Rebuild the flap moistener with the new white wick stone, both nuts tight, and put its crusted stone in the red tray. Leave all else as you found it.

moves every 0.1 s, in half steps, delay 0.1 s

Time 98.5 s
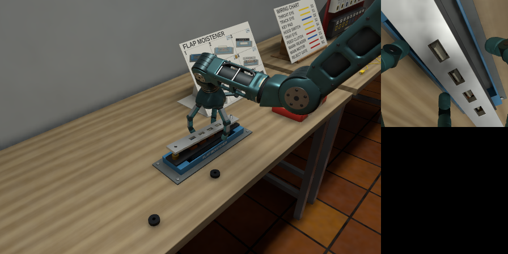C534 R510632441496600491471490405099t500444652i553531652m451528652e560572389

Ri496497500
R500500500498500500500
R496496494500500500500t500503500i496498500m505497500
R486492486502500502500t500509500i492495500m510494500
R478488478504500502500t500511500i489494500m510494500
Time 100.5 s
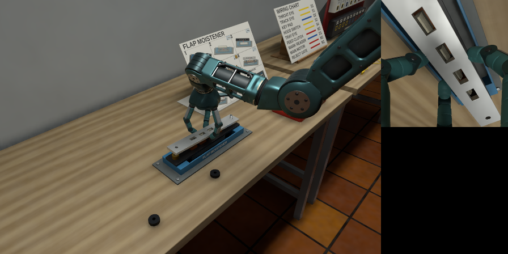C534 R505629436494600494472492404048t500470652i534520653m476514651e559573386

hold
hold
R498500504494502496500m508495497
R494502506490504494500
R494502504494504494500
R498502502
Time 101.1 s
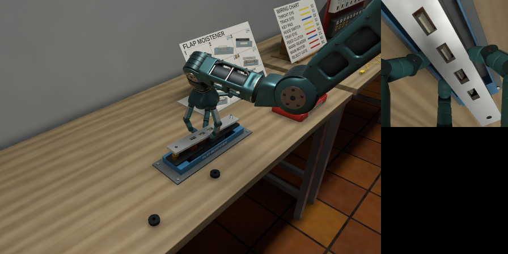C534 R504630437496599490470489405046t500472651i535520652m478513650e555570389

R500502502
R502498504
R500496498
R500498492
R498500494
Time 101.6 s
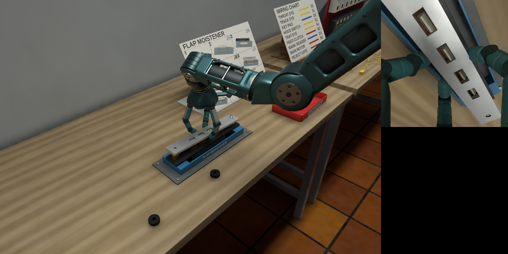C534 R504630437497599490469490405045t500472651i535520653m478513650e555570389

R496500500
R502498500
R508496498502500500500
R504500498502500498500
R500504498502500496500
